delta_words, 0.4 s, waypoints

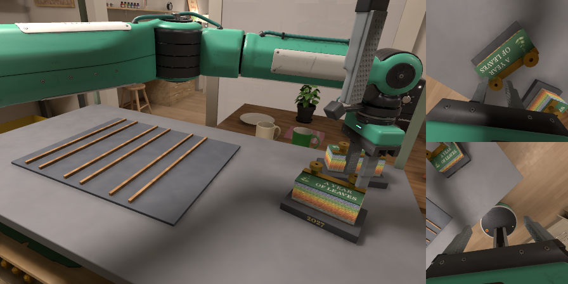R 160 53 178, 0 100 0, 51 0 -86, 110. L 302 279 449, 0 100 0, -5 0 100, 36. Base. Camera 387, 2 43 90, 100 -4 0

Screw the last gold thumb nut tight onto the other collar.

R right 0 tipaway 0 L near 1 ccw 24 B500500500
